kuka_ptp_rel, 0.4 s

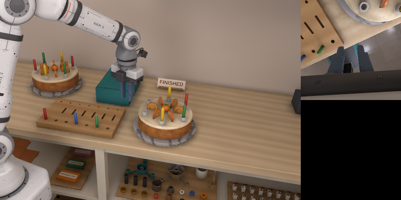R joints 30 14 107 0 60 -19, 466 -236 181, -1 0 -100, -19 -98 0, 24. Torso joints 472. Base. Camera -398 -674 752, 80 32 -52, 39 -92 4

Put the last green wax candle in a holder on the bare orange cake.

PTP_REL {A1 -8.40, A2 -4.30, A3 11.60, A4 -0.50, A5 -7.17, A6 3.81}
